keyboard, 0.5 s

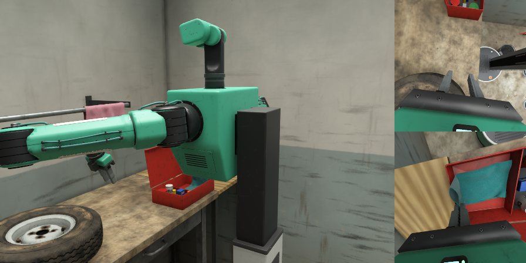R -2 540 1752, -4 99 10, -55 6 -83, 3. L -363 404 1203, 25 91 34, 80 0 -60, 38. Base. Camera 656, 0 17 98, 100 2 0

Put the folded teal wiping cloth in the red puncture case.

R> a16 f24 s28 i5 e2 l3 x3
